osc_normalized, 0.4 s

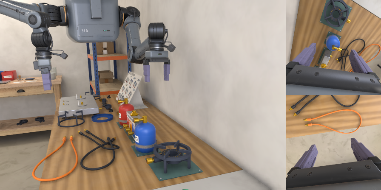R 417 -317 1169, 1 1 -100, 100 -8 1, 94. L 621 137 1187, 6 -4 -100, 13 -99 5, 94. Base. Camera 1561 -332 1344, -90 38 -21, 40 92 -3

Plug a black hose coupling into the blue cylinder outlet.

[0.000, 0.000, 0.000, 0.000, 0.000, 0.000, -1.00, 0.000, 0.000, 0.000, 0.000, 0.000, 0.000, -1.00, -0.126, -0.463, 0.301]
